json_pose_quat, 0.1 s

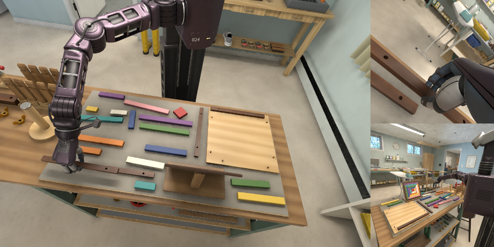R 516 -578 72, -1 0 -100, 90 -43 -1, 13, tips 13 26 104, 20 51 105, 5 51 105, -9 34 48, -18 35 44. Base. Camera 841 -367 665, -53 26 -81, 32 94 9
{"arm": {"position": [0.516, -0.578, 0.072], "rotation": [0.002, -0.847, -0.532, 0.002], "gripper": 0.013, "thumb": [0.013, 0.026, 0.104], "index": [0.020, 0.051, 0.105], "middle": [0.005, 0.051, 0.105], "ring": [-0.009, 0.034, 0.048], "little": [-0.018, 0.035, 0.044]}, "base": [0.000, 0.000, 0.000]}

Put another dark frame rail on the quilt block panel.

{"arm": {"position": [0.516, -0.518, 0.089], "rotation": [0.002, -0.837, -0.547, 0.002], "gripper": 0.000, "thumb": [0.015, 0.044, 0.098], "index": [0.018, 0.042, 0.102], "middle": [0.004, 0.042, 0.101], "ring": [-0.009, 0.035, 0.047], "little": [-0.018, 0.035, 0.043]}}
